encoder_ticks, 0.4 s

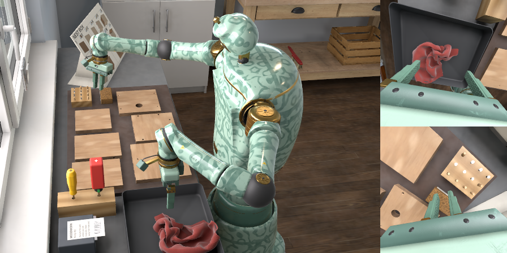R joints 71 48 -44 62 106 -115 -11, 598 -452 100, 11 10 -99, 79 -61 3, 22. L joints 101 75 -81 124 136 -120 90, 402 340 191, 0 0 -100, 0 -100 0, 110. Torso joints 276. Base. Camera 583 1360 1215, -18 -78 -59, -98 19 6
2860,2600,1549,2751,3249,737,1928,22,3192,2900,1122,3453,3595,678,3074,110,276,0,0,2048

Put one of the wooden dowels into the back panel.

2840,2603,1553,2793,3181,856,2188,22,3192,2900,1122,3453,3595,678,3074,110,276,0,0,2048
